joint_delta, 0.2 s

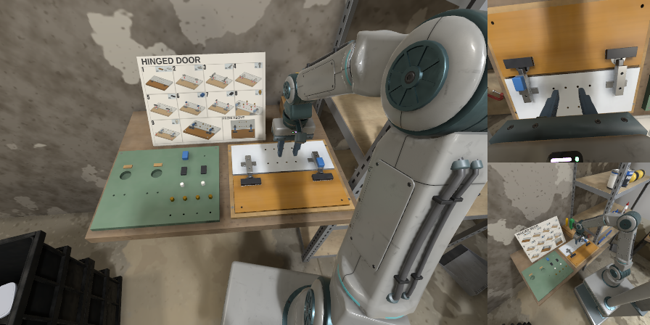R joints 5 17 21 113 -8 51 7, 488 99 68, 0 0 -100, -23 97 0, 38. Torso joints 444. Base. Camera -1 162 587, 63 10 -77, 16 -99 0

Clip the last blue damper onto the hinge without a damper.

R432521511472489510582500 B500500500
